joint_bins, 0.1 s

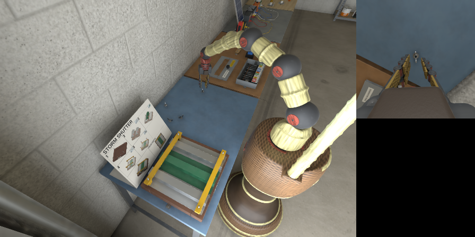R joints 31 45 25 60 0 50 -157, 661 -373 870, 0 0 -100, 81 59 0, 34. Torso joints 259. Base. Camera 226 769 1834, 34 -57 -75, -87 -49 -3

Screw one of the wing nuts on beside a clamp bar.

128 129 128 127 128 127 127 65 128 128 128 128
